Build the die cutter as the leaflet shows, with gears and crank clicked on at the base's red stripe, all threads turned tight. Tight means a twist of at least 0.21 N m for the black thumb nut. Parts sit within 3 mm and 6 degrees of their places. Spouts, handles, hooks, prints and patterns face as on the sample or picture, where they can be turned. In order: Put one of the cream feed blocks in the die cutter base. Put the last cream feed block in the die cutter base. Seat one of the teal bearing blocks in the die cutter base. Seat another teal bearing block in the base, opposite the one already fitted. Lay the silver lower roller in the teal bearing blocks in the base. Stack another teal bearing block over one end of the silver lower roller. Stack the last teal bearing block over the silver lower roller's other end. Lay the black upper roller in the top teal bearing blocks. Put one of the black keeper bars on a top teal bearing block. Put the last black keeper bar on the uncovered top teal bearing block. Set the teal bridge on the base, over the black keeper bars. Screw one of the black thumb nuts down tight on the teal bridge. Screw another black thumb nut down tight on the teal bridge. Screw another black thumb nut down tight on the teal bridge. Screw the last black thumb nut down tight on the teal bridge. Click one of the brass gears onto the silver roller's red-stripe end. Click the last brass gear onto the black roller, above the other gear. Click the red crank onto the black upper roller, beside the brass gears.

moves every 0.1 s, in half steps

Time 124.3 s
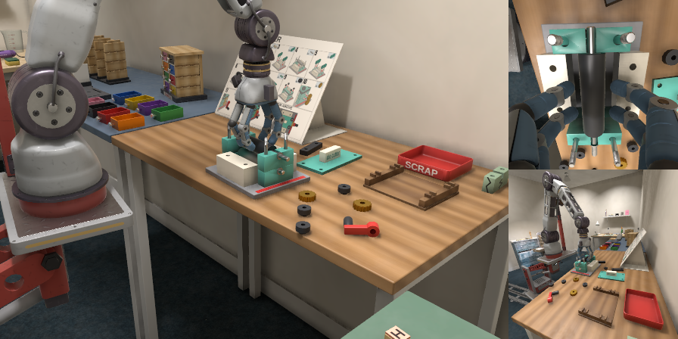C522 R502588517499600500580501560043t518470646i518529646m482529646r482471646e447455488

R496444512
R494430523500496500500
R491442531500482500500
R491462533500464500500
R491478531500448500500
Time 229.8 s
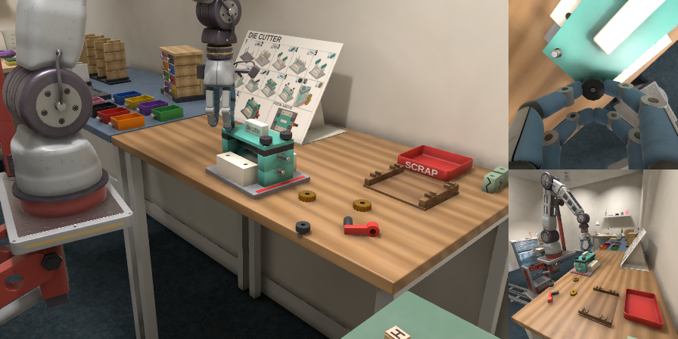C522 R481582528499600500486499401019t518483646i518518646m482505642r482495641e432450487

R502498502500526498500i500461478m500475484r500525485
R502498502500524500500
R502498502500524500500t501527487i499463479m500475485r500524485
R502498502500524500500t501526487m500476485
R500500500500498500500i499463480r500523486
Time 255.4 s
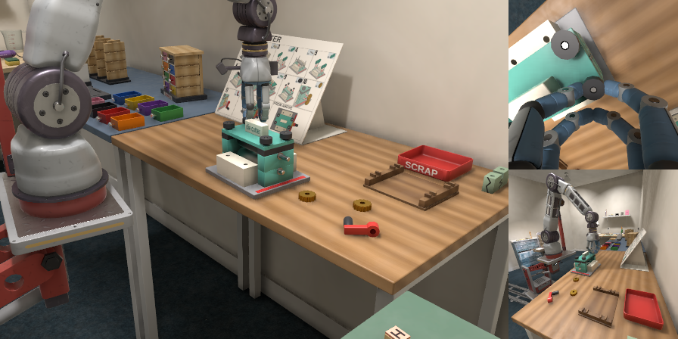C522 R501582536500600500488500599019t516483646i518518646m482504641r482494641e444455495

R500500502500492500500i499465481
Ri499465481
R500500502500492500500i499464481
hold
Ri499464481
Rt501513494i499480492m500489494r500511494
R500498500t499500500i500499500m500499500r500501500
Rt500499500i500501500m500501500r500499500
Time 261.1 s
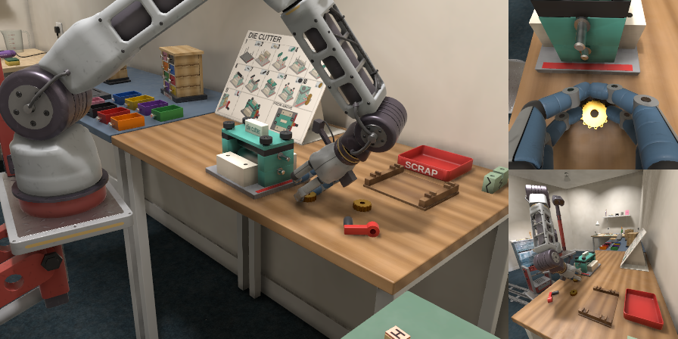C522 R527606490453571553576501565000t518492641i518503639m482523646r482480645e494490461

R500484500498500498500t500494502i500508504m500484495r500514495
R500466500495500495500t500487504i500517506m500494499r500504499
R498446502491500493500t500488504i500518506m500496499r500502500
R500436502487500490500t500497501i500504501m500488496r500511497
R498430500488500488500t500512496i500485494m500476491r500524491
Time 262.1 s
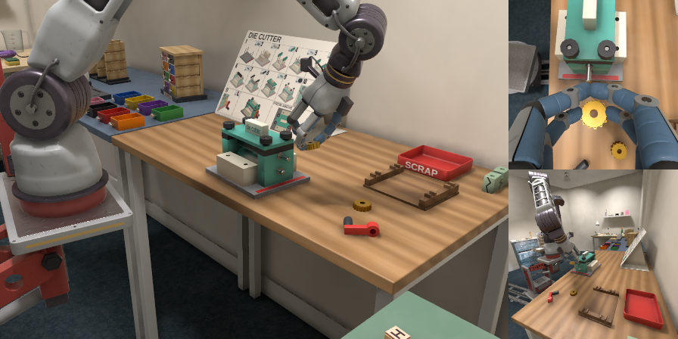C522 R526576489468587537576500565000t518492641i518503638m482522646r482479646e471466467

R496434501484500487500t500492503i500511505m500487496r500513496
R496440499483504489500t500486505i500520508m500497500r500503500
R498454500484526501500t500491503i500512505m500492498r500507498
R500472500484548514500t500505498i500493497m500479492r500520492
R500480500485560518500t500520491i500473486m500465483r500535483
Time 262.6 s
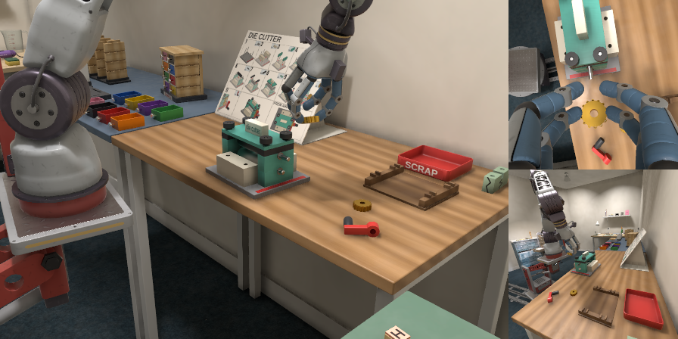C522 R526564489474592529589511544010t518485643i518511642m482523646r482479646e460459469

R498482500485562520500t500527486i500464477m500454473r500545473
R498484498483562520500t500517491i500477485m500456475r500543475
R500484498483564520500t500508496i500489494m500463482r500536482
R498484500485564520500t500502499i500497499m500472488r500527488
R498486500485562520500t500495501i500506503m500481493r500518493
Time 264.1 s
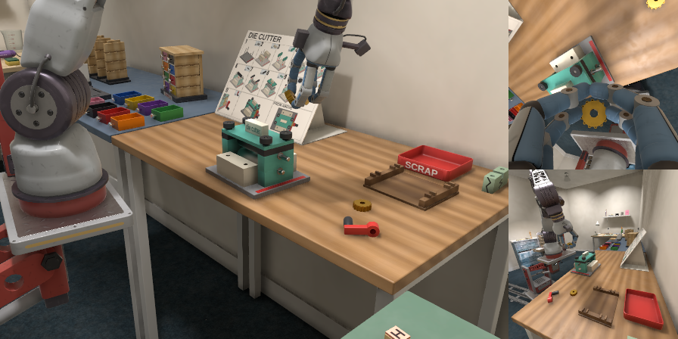C522 R525557488475592531506533406000t518490642i518504639m482522646r482478646e455456468

R498506500483564520500t500486504i500520507m500497499r500503499
R498506498483562520500t500492502i500512504m500492497r500507497
R498508498485562520500t501505498i500494497m500480493r500519493
R500510500485562520500t501519492i500474487m500466484r500533484
R500512500485562520500t500527485i500463476m500454472r500545472
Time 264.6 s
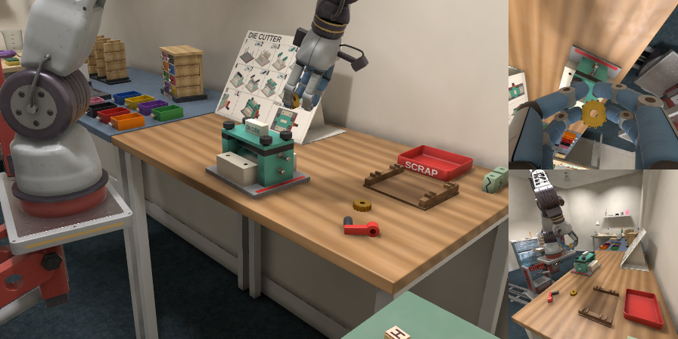C522 R524560488476592531447514416000t519491640i518503638m482522646r482479646e455456468

R500516500486560522500t500519489i500474483m500455473r500544473
R498522498491552521500t500511495i500486492m500460478r500539479
R498534498499540520500t500504498i500495498m500468485r500531486
R499556496509524520500t500497501i500503502m500477491r500522491
R501574494519508519500t500491503i500512505m500487496r500513496
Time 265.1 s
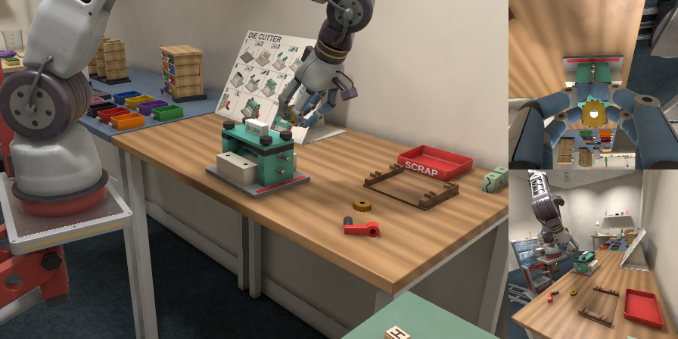C522 R524570488471587539420499441000t519490641i518504639m482522646r482479646e462460466

R501582496523500518500t500485505i500520507m500497499r500503499
R503582496522498516500t500492504i500512505m500491498r500508498
R502582498520500515500t500508497i500490496m500476491r500523491
R500580498518500513500t500524489i500468483m500460479r500539480
R500566498513500510500t500527485i500464476m500454471r500546472
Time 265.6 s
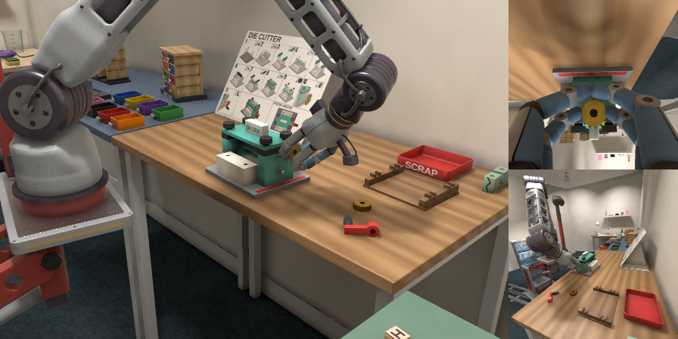C522 R524591488459573554420499440000t519492640i518502638m482522646r482479646e482476461

R500546498509500507500t500515492i500479487m500457474r500543475
R500522500t500508496i500489494m500463481r500536481
R500506500502500500500t500501500i500498500m500472488r500528488
Rt500495502i500506503m500481493r500519493
Rt500489504i500515506m500491498r500509498
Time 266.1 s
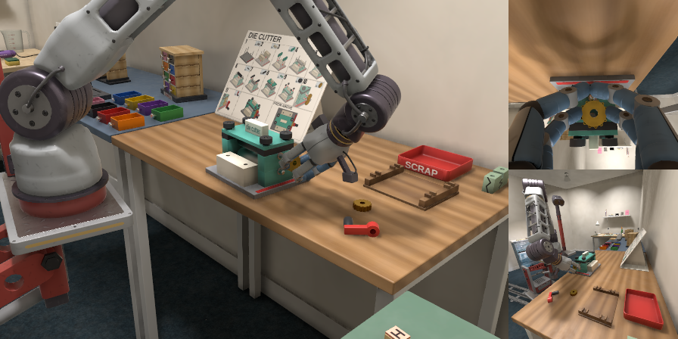C522 R524596488457571556420499440000t519489641i518505640m482522646r482479646e487481459

Rt500486505i500519507m500497500r500503500
Rt500498501i500504501m500485495r500515495
Rt500513494i500483491m500471487r500528487
Rt500526487i500466480m500457476r500542476
Rt500522488i500470481m500455473r500544473
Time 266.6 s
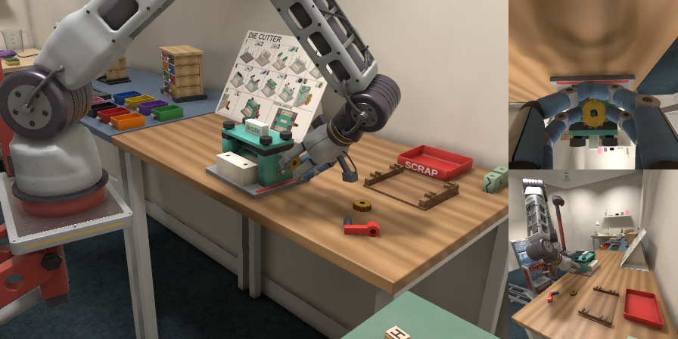C522 R524596488457571556420499440000t519492640i518502637m482522646r482479645e487481459

R500502502t500510495i500486493m500460479r500539479
R499514504t500504498i500495498m500469485r500531486
R496528510t500497501i500503503m500478491r500522492
R494538513t500491503i500512505m500487496r500512496
R492540515t500485505i500520507m500497499r500503499
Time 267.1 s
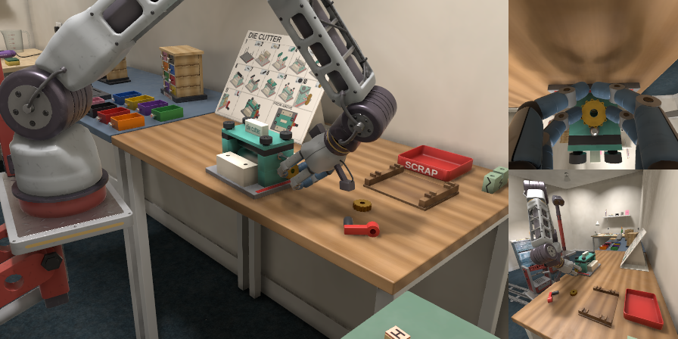C522 R523602490457571556420499440007t519486642i518509641m482523646r482478646e489484460

R489526517500498500500t500492504i500512505m500492498r500508498
R487512516t500507498i500492497m500478492r500522492
R490504511500500500500t500523489i500470484m500462481r500537481
R497500504t500528485i500464476m500454472r500546472
Rt500515491i500479486m500458475r500542475
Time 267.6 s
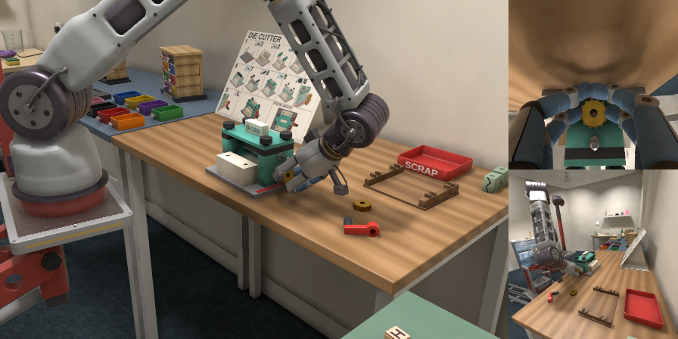C522 R521605493457571556420499440000t519492640i518502637m482522646r482479646e490485462

Rt500507496i500490495m500465482r500535482
R500500500t500501500i500498500m500473489r500527489
R497500504t500494503i500507504m500483494r500517494
R495500505t500488504i500516506m500493498r500507498
R495500507t500486504i500519506m500497499r500503499
R494500509t500497501i500504502m500487496r500513496
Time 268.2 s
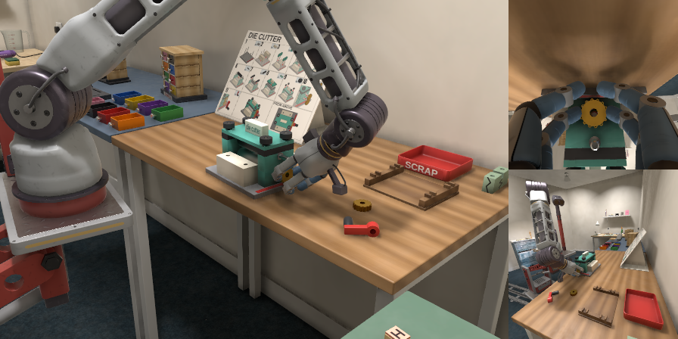C522 R520605493457571556420499440018t519481644i518515644m482523646r482477646e490484462

R492500511t500513495i500484493m500473489r500527489
R491498509t500526487i500466480m500459477r500541477
R490498511t500525486i500467478m500454472r500545472
R493500509t500513493i500482489m500458476r500542476
R494500509t500506497i500491496m500465483r500535483
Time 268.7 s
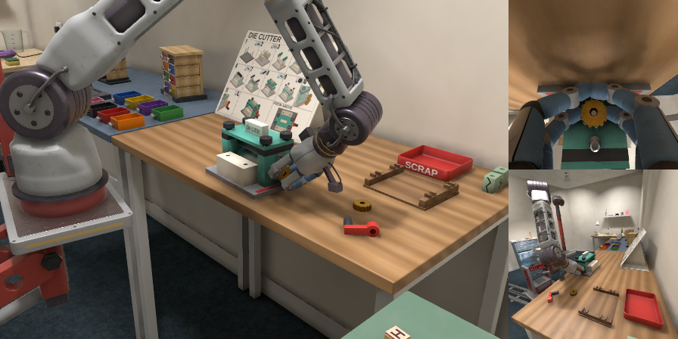C522 R518604496457571556420499440000t519492640i518502637m482522645r482479645e489483463

R495502507t499500500i500499500m500474489r500526489
R495502505t500493503i500508504m500483495r500517495
Rt500487505i500517507m500493499r500507499
Rt500486505i500519507m500497500r500503500
R500500500t500499500i500501500m500484495r500515495
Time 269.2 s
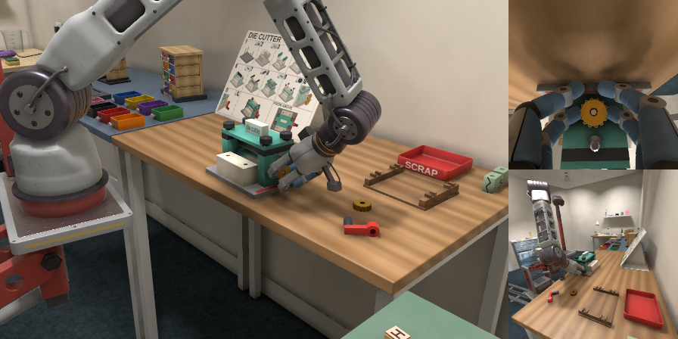C522 R518604496457571556420499440020t519480645i518516644m482523646r482478646e489483464

R500502500t500516493i500480490m500471487r500529487
Rt500523490i500470484m500463482r500537482
Rt500516493i500479489m500464482r500536482
Rt500508496i500489494
Rt500507496i500490495
Rt500503498i500495498m500470487r500529487
R503502496t500496502i500504503m500479493r500520493
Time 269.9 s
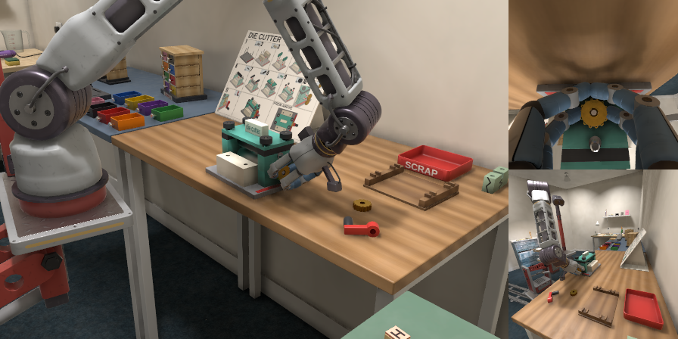C522 R518604496457571556420499440000t519492640i518503638m482522646r482479645e489483464

R505502495t500490503i500513505m500489497r500511497
Rt500486505i500520507m500497500r500503500
R503502496t500494502i500509503m500489497r500510497
Rt500509496i500488494m500475490r500524490
Rt500524489i500468482m500460479r500539479
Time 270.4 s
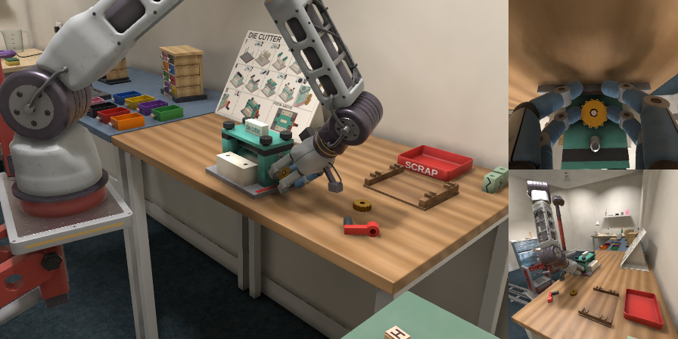C522 R518604496457571556420499440015t519483643i518514643m482523646r482478646e489484463

Rt500526486i500465478m500454472r500545472
Rt500514492i500480488m500456474r500543474
R500500500t500507496i500490495m500464482r500535482
R497500504t500501499i500499500m500473488r500527488
R497500506t500494502i500507504m500482494r500518494
Rt500488504i500516507m500492498r500508498
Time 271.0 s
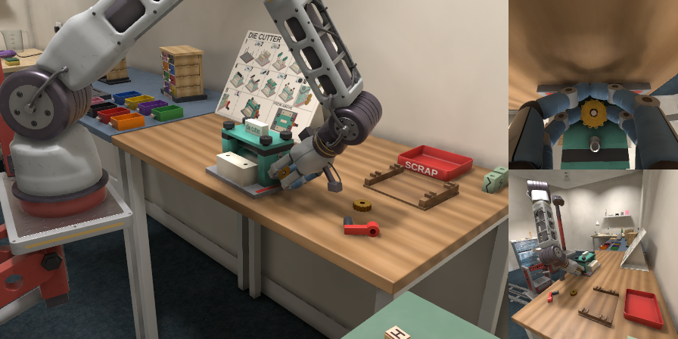C522 R518604496457571556420499440000t519490640i518504639m482522646r482479646e489483464

Rt500487505i500518507m500496499r500504499
R498502502t500501500i500500499m500482494r500518494
Rt500518492i500477487m500466484r500533484
Rt500529485i500463476m500454472r500545472
Rt500520489i500473483m500455473r500544473
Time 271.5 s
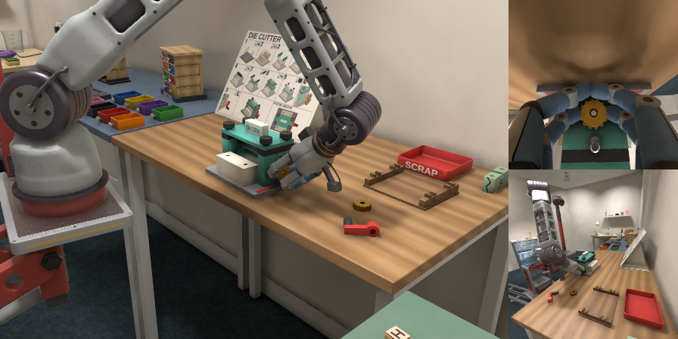C522 R518605496457571556420499440000t519492640i518502637m482522645r482479645e489483464

Rt500513493i500482489m500457475r500542475
Rt500501499i500496499m500471487r500529487
R497500504t500482505i500520508m500496499r500503499
Rt500472506i500534509m500511501r500488501
Rt500475505m500513501r500486501
Rt500487502m500515501r500486501
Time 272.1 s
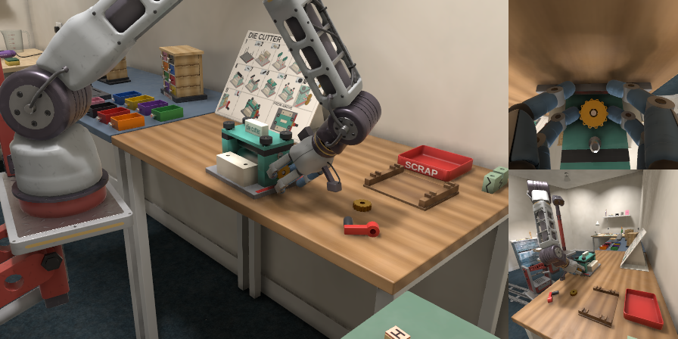C522 R518605496457571556420499440045t519467646i518529646m482526645r482472646e489483464

Rt500497501m500513501r500488501
R500500502i500502500m500511501r500491501
R500500498t500501500m500509501
R505498493i500499500r500496501
R508492489m500503501r500499501
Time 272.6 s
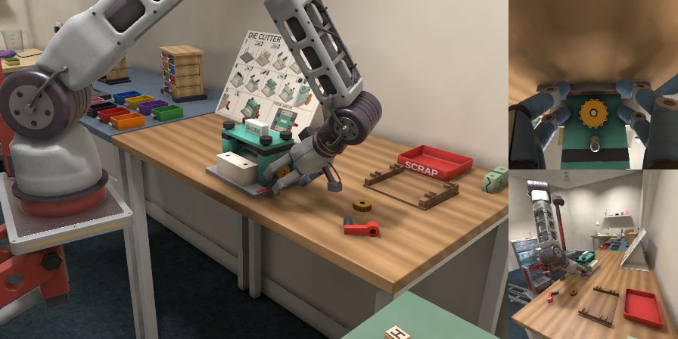C522 R518604496457571556420499440055t519465647i518535646m482540647r482460647e489483463

R505478493496500497500m500496500r500504500
R503460496493500493500t500501500i500499500m500494500r500506500
R502436500487500490500m500494499
R504418501482500487500m500496500
R509410497478500484500
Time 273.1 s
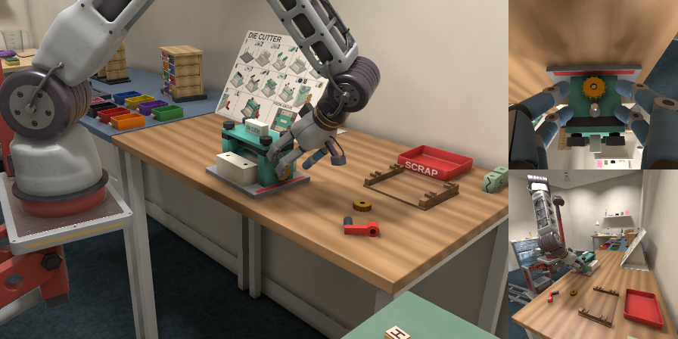C522 R520591495462578549420499440053t519466646i518535646m482535646r482465647e479472466

R517414493477500482500
R530424489473500478500
R539442486478492474500
R532468487498472473500
R522490489515454472500
